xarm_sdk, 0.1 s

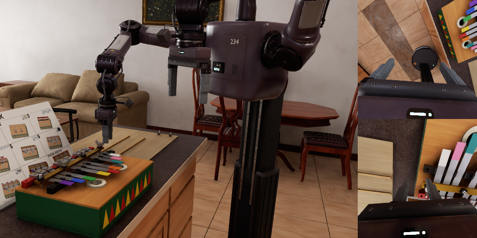R 452 -296 161, 0 0 -100, 69 73 0, 41. L 477 186 410, 0 0 -100, 0 -100 0, 110. Base. Camera 1019 810 548, -62 -75 -24, -78 63 5
right.set_servo_cartesian([452.0, -295.9, 161.2, -179.9, -0.1, 136.7])
right.set_gripper_position(319)
left.set_servo_cartesian([476.6, 185.6, 410.3, -179.9, 0.1, 0.0])
left.set_gripper_position(850)
base.move(0.0, 0.0, 0.0)

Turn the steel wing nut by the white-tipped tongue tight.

right.set_servo_cartesian([476.1, -293.6, 161.3, -180.0, -0.2, 144.7])
right.set_gripper_position(323)
left.set_servo_cartesian([477.0, 185.4, 410.3, -179.9, 0.0, 0.0])
base.move(-0.1, 0.0, 0.0)
